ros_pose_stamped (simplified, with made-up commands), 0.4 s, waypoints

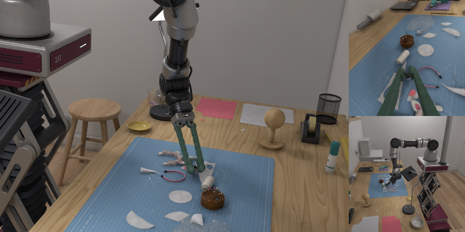R 548 -2 33, 41 -55 -72, -81 -59 -1, 13. Camera 703 -1132 640, -18 91 -37, 97 22 7
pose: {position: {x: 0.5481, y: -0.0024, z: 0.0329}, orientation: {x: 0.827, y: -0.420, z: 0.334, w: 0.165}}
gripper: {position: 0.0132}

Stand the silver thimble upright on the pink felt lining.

pose: {position: {x: 0.5332, y: 0.0142, z: 0.0297}, orientation: {x: 0.827, y: -0.420, z: 0.334, w: 0.166}}
gripper: {position: 0.0091}
